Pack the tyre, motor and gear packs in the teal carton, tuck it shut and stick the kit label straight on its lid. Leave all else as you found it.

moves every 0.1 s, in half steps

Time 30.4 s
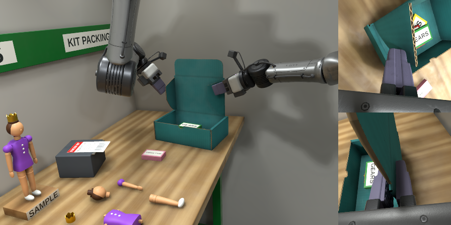C519 R537569513421537549552500585008e616532423 L490571527559581498537471412000e463538446

R491502487517504489500 L499512477518500488500
R486504478525504484500 L490518478525502484500
R482506476530502480500 L487522477528502481500
R481510474532502479500 L489526479532500479500
R480512473532502479500 L487530480533500478500
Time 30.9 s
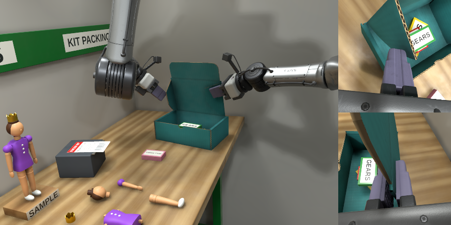C519 R534569508427536558551473582008e615534417 L489575521570570515534486407000e464536433

R480514473532502479500 L488530482533500478500
R482516476532500479500 L489530483532500479500
R486516478528500481500 L491528487530500483500
R488514482525502486500 L493524490525500486500
R492510488514502493500 L497514495513500491500
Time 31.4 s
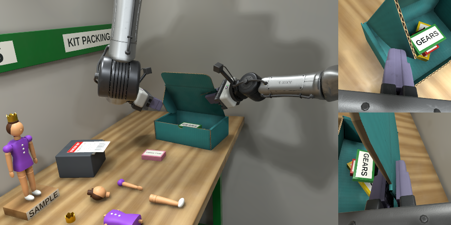C519 R530573502433531567545445570008e609537408 L486583517580551531533506406000e467535426

hold
hold
R498502501500500500500
hold
L497496499
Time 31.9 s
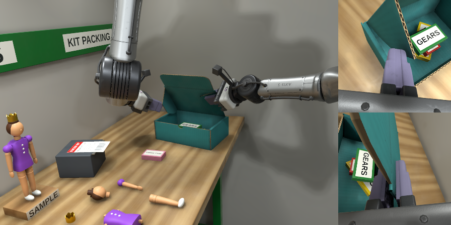C519 R530573502433531568544442569008e609537408 L486583517581549532533507406000e468535426

L485482495
L472466490
L465452483501500502500
L468442473505504504500
L494432454515510512500
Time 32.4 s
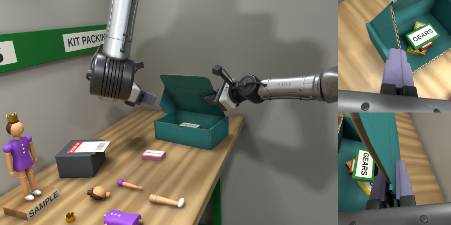C519 R530573502433531568544442569008e609537408 L480574513580550532532509406000e463533421

L523422440526518521500
L544418435537528531500
L550416441544534538500
L551424457545538540500
L553432472543542541500e496482472
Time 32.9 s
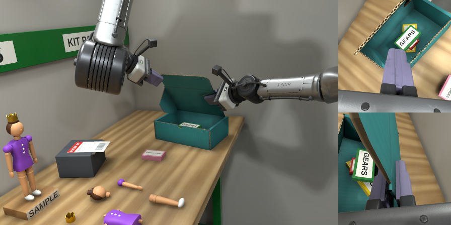C519 R530573502433531568544442569008e609537408 L490553499572562531501544410000e463524403

L557442489541544540500e492496495
L562454500540546539500e489506517
L570472512538548540500e490520540
L579488522537548538500
L591512529532544534500
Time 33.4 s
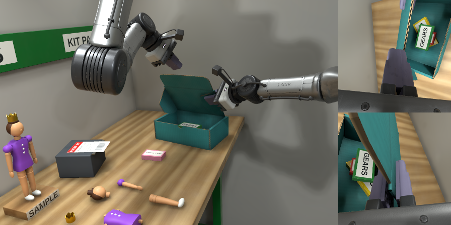C519 R530573502433531568544442569008e609537408 L507543500559576528448562441000e462527409

L592530528524540530500
L571540521516528521500
R501502497502500499500 L535542506509514511500
R496508491510500493500 L495544470
R490516485520500487500 L467546438
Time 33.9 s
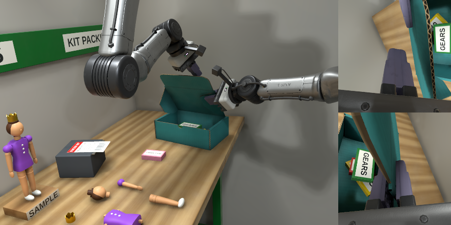C519 R530573501434530569543440567008e608537407 L521553502552581528428559463000e464531416

R487520480525500484500 L458548429
R491520482525500484500 L468550437
R494516487522500486500 L480554448
R496514493517500489500 L488558448
R496508498512502492500 L495560453
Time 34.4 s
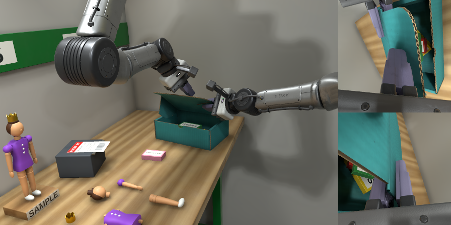C519 R527579496436524573533422554008e606538404 L513566487552580529429559463000e457520399

R498504504509504496500 L501562458
R499500506506504498500 L506562472
R499498506504504499500 L507560486
R498494508504504502504 L509552496
R497494507502504503500 L510542505
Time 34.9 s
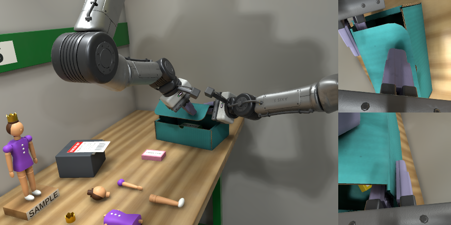C519 R527580496438522575529417548008e605539404 L514580482552580529428559463000e458518397

L512532514
R497496502502502503500 L513528516
R496498501504500502500 L510524515
R493502497506500498500 L508520512
R494506494509500496500e502500506 L504516507
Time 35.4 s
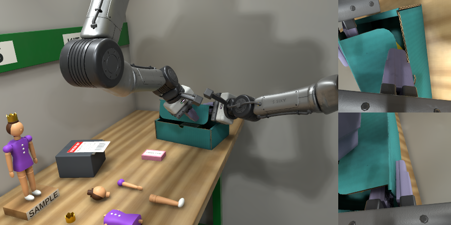C519 R527581496439521577528415545008e603539403 L516585485552581528428559463000e460522401

R493508493513498494500 L501514502
R493510493513498494500 L502512499
R493512490513498494500 L502510499
R493512490513498491500 L502510499
R495514492513500491500 L503508501
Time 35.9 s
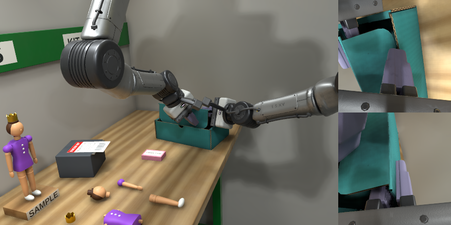C519 R526583495440516579522409535008e603539405 L515589484552581527428558462000e460522402

hold
R495506496503498498500
L503496505
R497504495
R497504495 L502494503
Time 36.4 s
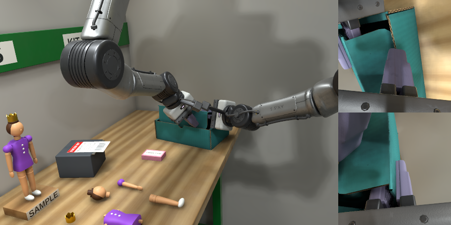C519 R525584495441514579520407532008e602539405 L515590483552581527428558462000e459522402

L497486495
L489472490
L479456497
L471448507
L473448528
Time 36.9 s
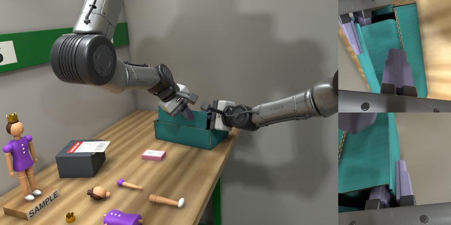C519 R525584494440514579520407532008e602539405 L511582483552581528428559463000e455519399

L480454542
L491468556
L498482563
L506500563
R500502500500500500514 L507514555
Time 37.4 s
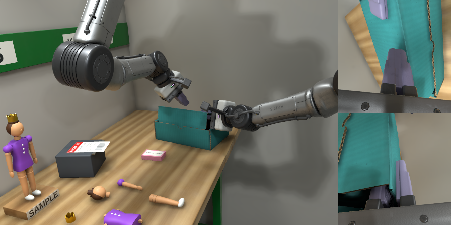C519 R525584494440514579520407532008e602539405 L509575497552581528428559463000e453524410

L510528537e517524537
L506532520e516516521
L504522507
L501508502
hold
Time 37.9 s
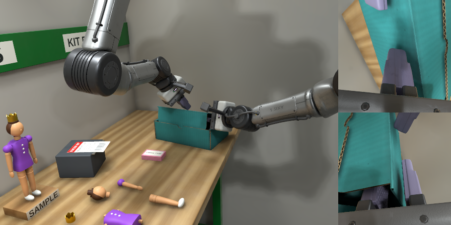C519 R525585494440515579520407532022e602539405 L511580502552581527428559463000e455528415

R504498499
R518498491
R536500479
R554502465
R560500461
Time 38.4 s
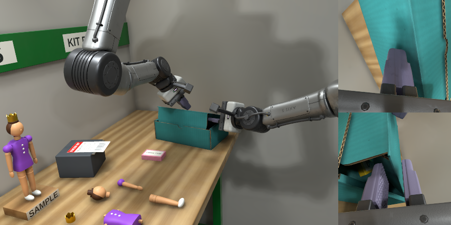C519 R533585489440515579520407532022e608538402 L511580502552581528428559463000e456528415

R555500464 L499510496
R545500470 L499516491
R525500484 L498524487
R510500493 L497528485
L498530487
